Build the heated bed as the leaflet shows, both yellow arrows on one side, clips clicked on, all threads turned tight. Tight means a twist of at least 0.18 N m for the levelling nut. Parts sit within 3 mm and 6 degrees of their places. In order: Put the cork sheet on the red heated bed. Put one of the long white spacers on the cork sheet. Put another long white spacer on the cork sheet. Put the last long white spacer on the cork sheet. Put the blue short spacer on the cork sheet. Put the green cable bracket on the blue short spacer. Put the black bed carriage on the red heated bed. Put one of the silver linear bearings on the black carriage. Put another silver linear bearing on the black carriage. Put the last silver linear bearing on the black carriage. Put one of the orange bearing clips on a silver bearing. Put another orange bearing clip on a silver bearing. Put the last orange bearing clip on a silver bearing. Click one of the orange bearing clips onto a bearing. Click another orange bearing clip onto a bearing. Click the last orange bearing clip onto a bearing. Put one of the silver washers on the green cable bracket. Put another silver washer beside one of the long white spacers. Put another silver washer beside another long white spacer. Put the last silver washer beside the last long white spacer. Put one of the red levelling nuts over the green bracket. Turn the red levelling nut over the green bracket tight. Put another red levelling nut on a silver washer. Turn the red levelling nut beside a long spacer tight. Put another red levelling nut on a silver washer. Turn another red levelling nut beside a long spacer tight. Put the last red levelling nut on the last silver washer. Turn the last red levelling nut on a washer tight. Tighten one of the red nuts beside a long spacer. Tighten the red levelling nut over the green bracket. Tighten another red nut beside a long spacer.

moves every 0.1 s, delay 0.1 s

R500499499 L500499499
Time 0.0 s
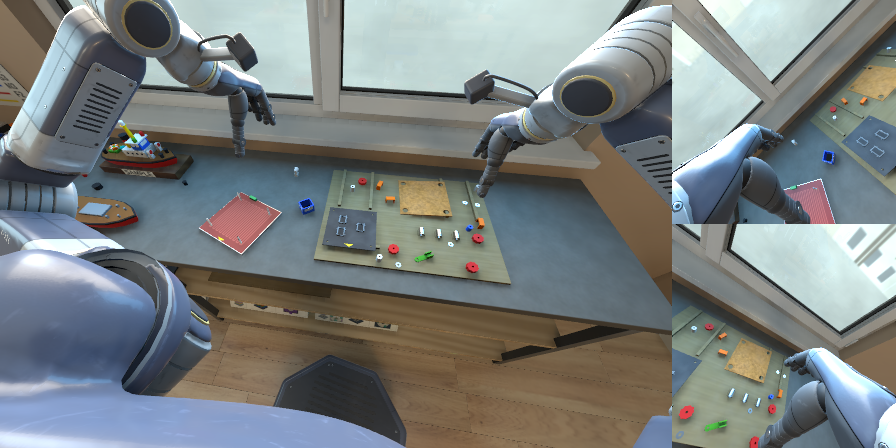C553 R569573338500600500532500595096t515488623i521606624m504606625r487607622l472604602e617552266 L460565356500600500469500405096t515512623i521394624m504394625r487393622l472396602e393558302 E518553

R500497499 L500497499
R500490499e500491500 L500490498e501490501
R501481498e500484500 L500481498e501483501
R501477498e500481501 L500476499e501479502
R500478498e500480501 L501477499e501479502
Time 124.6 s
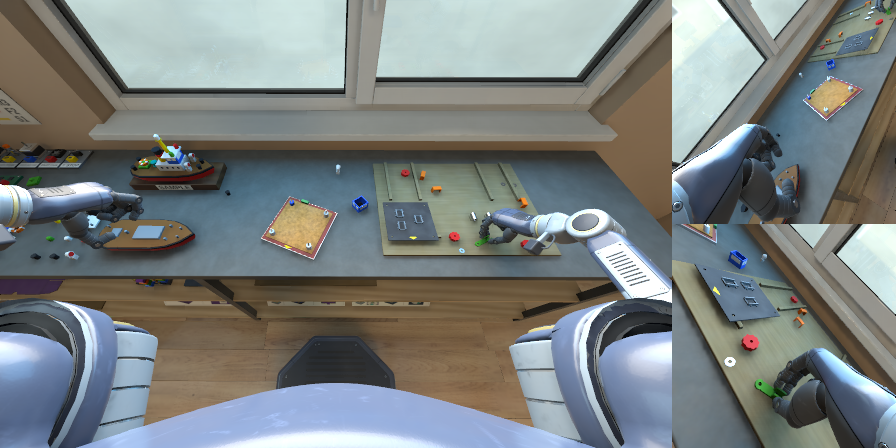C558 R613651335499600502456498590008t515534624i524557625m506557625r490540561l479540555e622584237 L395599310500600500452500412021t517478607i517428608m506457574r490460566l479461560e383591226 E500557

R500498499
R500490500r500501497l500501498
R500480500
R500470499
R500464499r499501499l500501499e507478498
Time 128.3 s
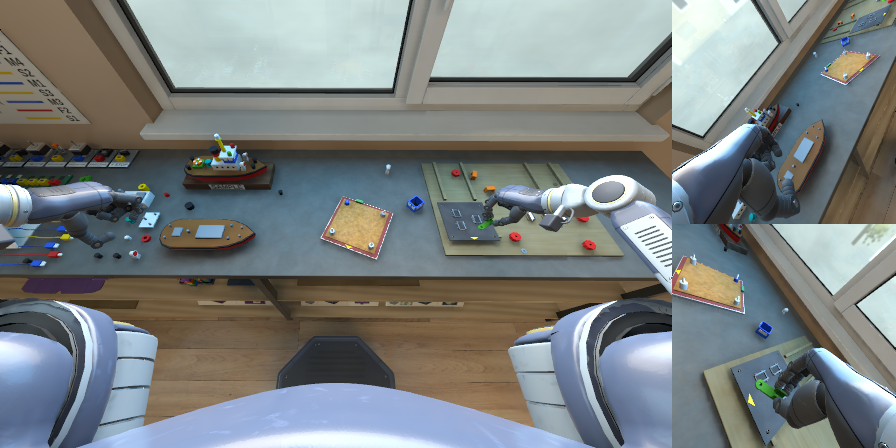C558 R603631340499600502447498585008t514534624i522557625m505557625r490543556l478542551e625573241 L395599310500600500452500412021t517478607i517428608m506457574r490460566l479461560e383591226 E500557

R451499519500491500500e498500534
R451500519500491500500e496500537
R451499519501491500500e494499538
R451499519501491500500e491499540
R451499519500491501500e488500541
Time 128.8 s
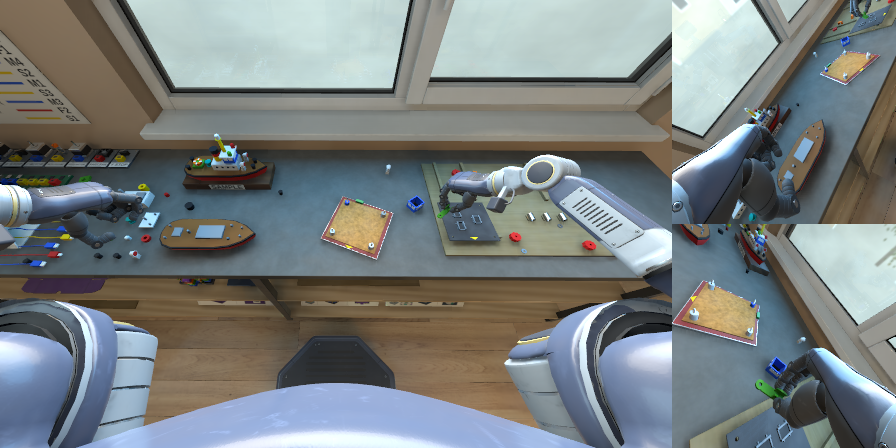C558 R574632351499600502432498574008t514534624i522557625m505557625r490543556l478542551e623572264 L395599310500600500452500412021t517478607i517428608m506457574r490460566l479461560e383591226 E500557

R451499519500491501500e485501541
R451499519501491500500e482500541
R451499519501491500500e478502541
R452499519500491500500e475502540
R452500519500491501500e471501540
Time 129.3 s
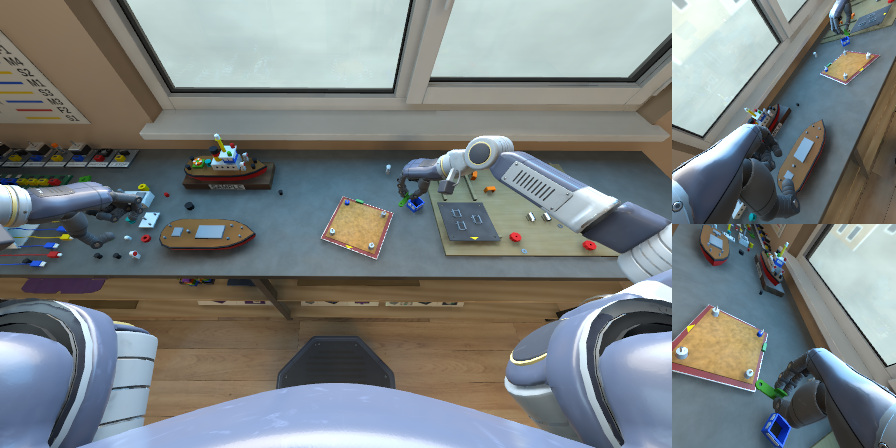C558 R547631362499600501420498561008t514534624i522557625m505557625r490543556l478542551e612572287 L395599310500600500452500412021t517478607i517428608m506457574r490460566l479461560e383591226 E500557

R451499519501491501500t502526489e469500537
R451499519501491500500
R453500519501491500500
R458505516500491500500
R465510513500491500500
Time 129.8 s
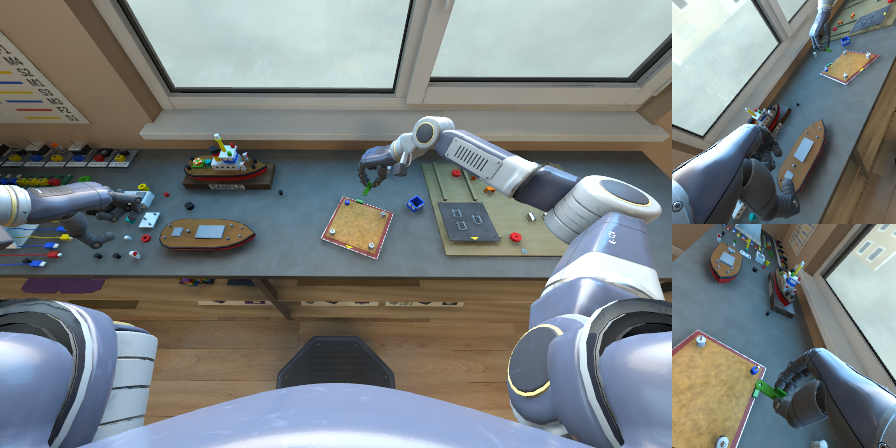C558 R520632373498600501411498546008t514534624i522557625m505557625r490543556l478542551e593574305 L395599310500600500452500412021t517478607i517428608m506457574r490460566l479461560e384591226 E500557

R480513507501494500500e476507513
R493514502501498501500e490506504
R501509500
hold
R501499499
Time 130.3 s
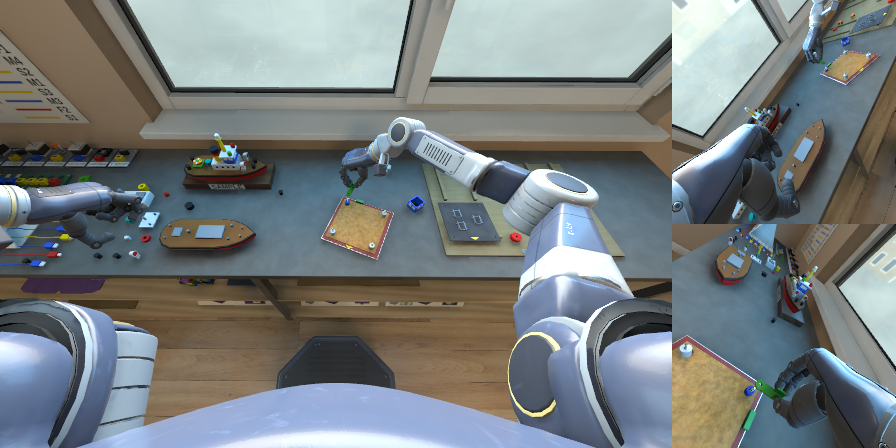C558 R513638376498600501408498539008t514534624i522557625m505557625r490543556l478542551e587577308 L395599310501600500452500412021t517478607i517428608m506457574r490460566l479461560e384591226 E500557

hold
R501500499
R501503499500499500500
R500506499
R499508499500499501500
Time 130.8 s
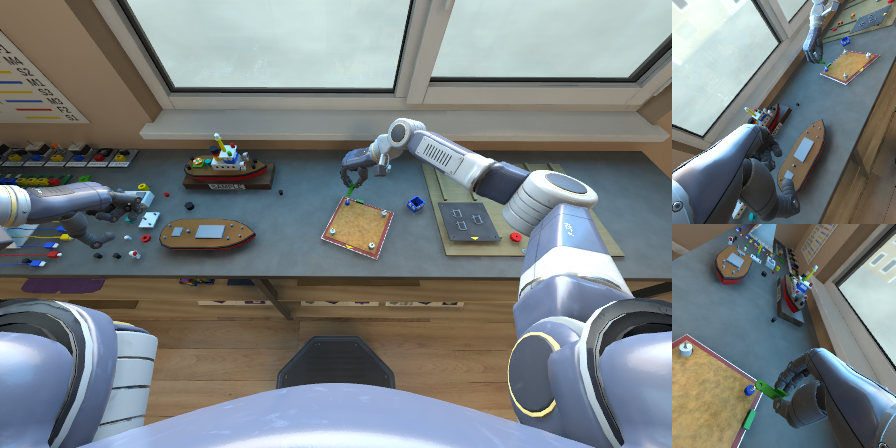C558 R513638376498600501408498539008t514534624i522557625m505557625r490543556l478542551e586577308 L395599310501600500452500412021t517478607i517428608m506457574r490460566l479461560e384591226 E500557

R499508499
R500506499501499501500
R500504499
R501503499500500500500
R501503499
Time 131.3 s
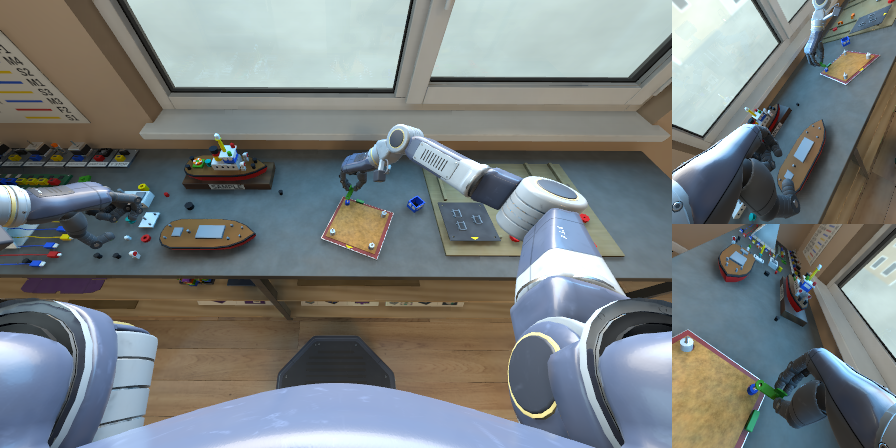C558 R512643376497600501407497537008t514534624i522557625m505557625r490543556l478542551e585580308 L395599310501600500452500412021t517478607i517428608m506457574r490460566l479461560e384591226 E500557

R501504498
R500503499
R501501499
R501500499
hold
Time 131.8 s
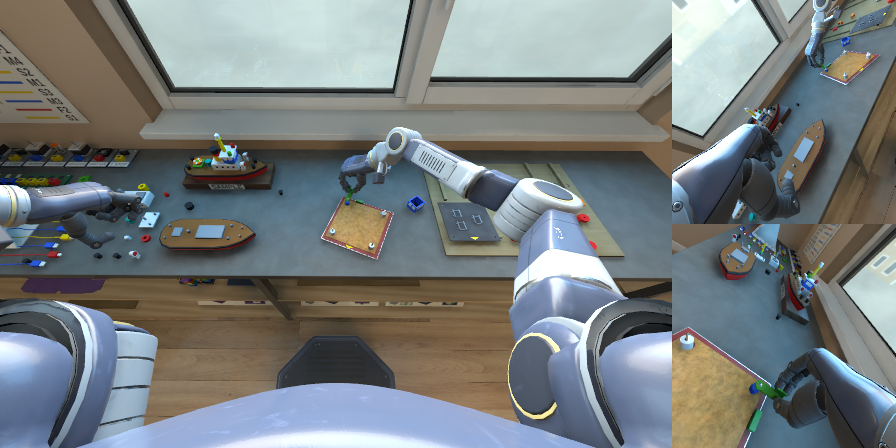C558 R512644376497600501407497537008t514534624i522557625m505557625r490543556l478542551e585581308 L395599310501600500452500412021t517478607i517428608m506457574r490460566l479461560e384591226 E500557

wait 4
R502499499
hold
hold
hold
R501502499
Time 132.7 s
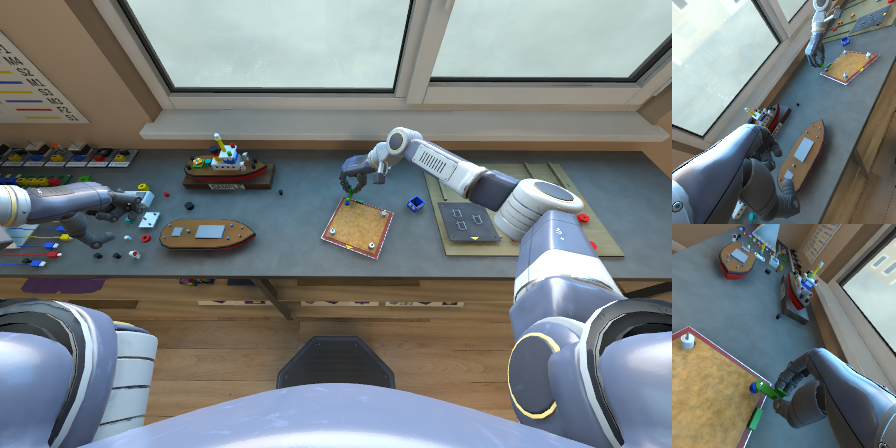C558 R512644376497600501407497537008t514534624i522557625m505557625r490543556l478542551e585581307 L395599310501600500452500412021t517478607i517428608m506457574r490460566l479461560e384591226 E500557

R501504499
R500505499
R500504499t501520493i499489496m501490496
R501502498t500507498i500496499m500497499
Rt500499500i500501500m500501500
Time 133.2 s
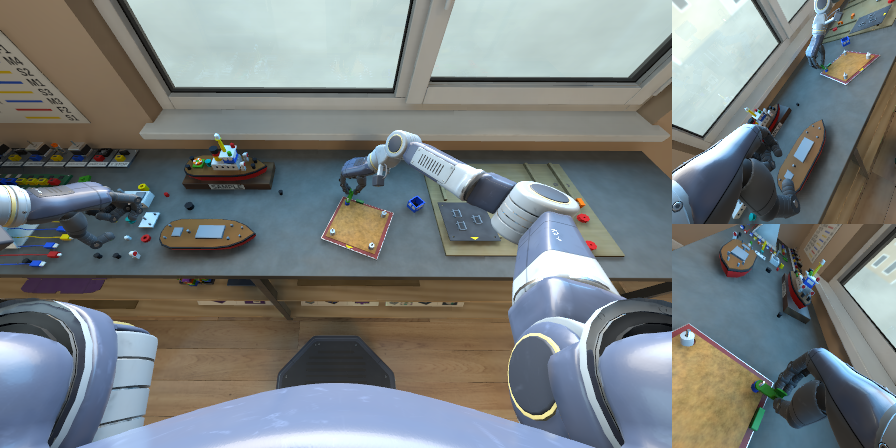C558 R512646376497600501407497538009t514534624i523557625m506558626r490543556l478542551e584583307 L395599310501600500452500412021t517478607i517428608m506457574r490460566l479461560e384591226 E500557

R501500499t500498500i499502500m499502500
R501500499t500497500i499503500m499503500
Rt500496500i499504500m499504500
Rt501496500i501505500m500506500r500499504l501498502
Rt501498500m501504499l500499502
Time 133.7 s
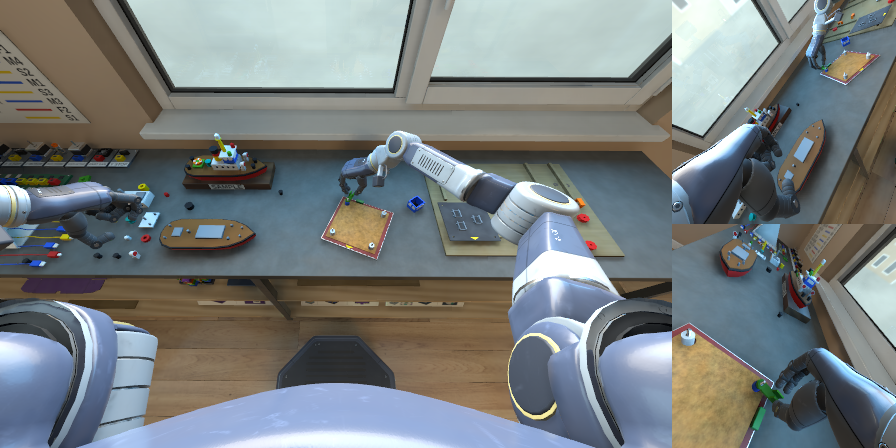C558 R512647376497600501407497537017t513529624i522562626m504562626r490543556l478542551e584583307 L395599310501600500452500412021t517478607i517428608m506457574r490460566l479461560e384591226 E500557

Rr500498507l501498506
Ri501501500m501501500r500499503l500499503
Rr500500502l501498503
Rt501500500r500500502l500499503
hold
Rr500500502
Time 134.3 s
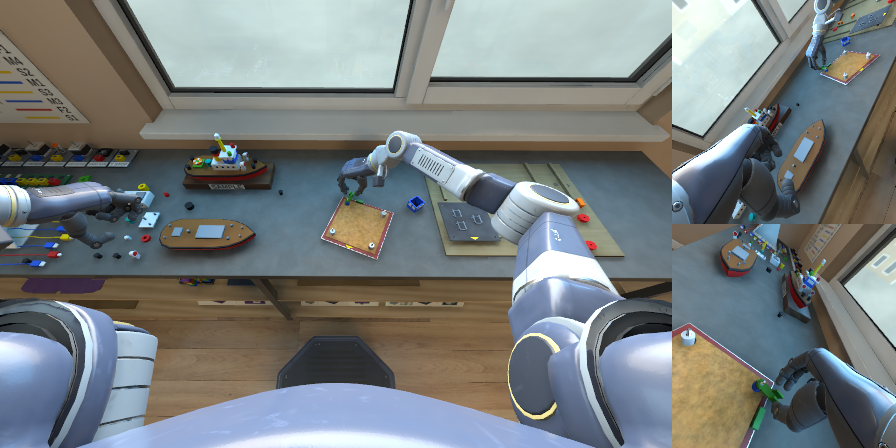C558 R512647376497600501407497537022t515528624i524565626m506565626r490541563l479539558e584583307 L395599310501600500452500412021t517478607i517428608m506457574r490460566l479461560e384591226 E500557

Rr500500502l500500501
R501498499
R501492499
R501485499r500500501
R501477499e504486503
R500472499e505483503
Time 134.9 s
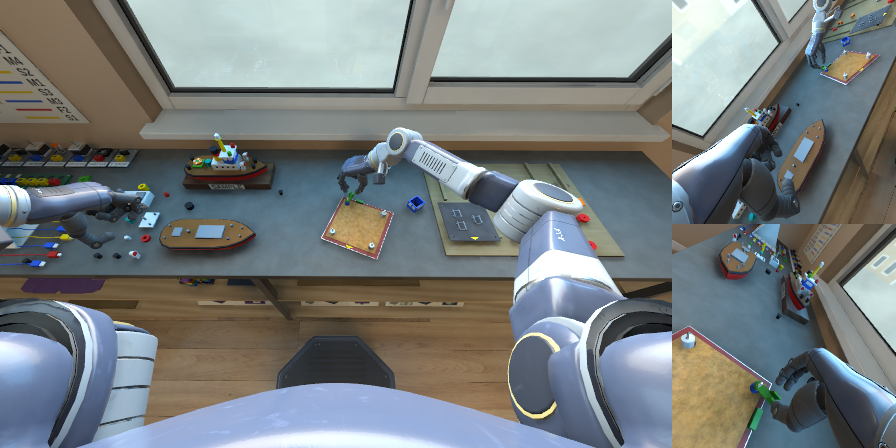C558 R512642376497600501407497538022t515528624i524565626m506565626r490541566l478539559e586579308 L395599310501600500452500412021t517478607i517428608m506457574r490460566l479461560e384591226 E500557

R500474499e504486502
R501479499e502490502
R501487499
hold
hold
